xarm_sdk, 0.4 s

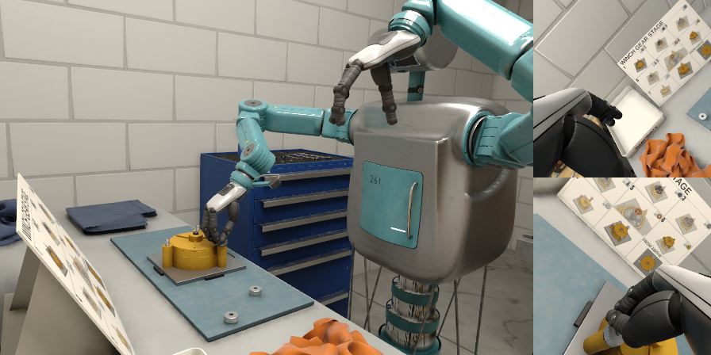R 531 -156 897, 1 1 -100, 100 4 1, 0, tips 27 51 118, 22 56 125, 4 60 125. L 447 221 1212, 0 0 -100, -100 0 0, 96, tips 15 12 123, 21 -106 124, 4 -106 125. Base. Camera 903 709 1226, -49 -85 -18, -87 49 4
right.set_servo_cartesian([530.7, -156.2, 896.8, 179.7, -0.6, 92.5])
right.set_gripper_position(0)
right.move_thumb(26.5, 51.4, 118.2)
right.move_index(21.7, 55.6, 124.7)
right.move_middle(4.4, 59.6, 125.3)
left.set_servo_cartesian([446.9, 221.2, 1211.7, 179.9, -0.1, -90.0])
left.set_gripper_position(850)
left.move_thumb(15.2, 12.0, 123.1)
left.move_index(21.2, -105.7, 124.2)
left.move_middle(4.1, -106.2, 125.3)
base.move(0.0, 0.0, 0.0)

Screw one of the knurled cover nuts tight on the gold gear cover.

right.set_servo_cartesian([527.2, -163.0, 893.8, 180.2, 0.1, 85.2])
right.set_gripper_position(5)
right.move_thumb(19.7, 69.8, 107.2)
right.move_index(19.1, 32.3, 112.6)
right.move_middle(4.8, 46.2, 118.8)
left.set_servo_cartesian([446.1, 219.8, 1212.4, 180.0, 0.0, -90.0])
base.move(0.0, 0.1, 0.0)
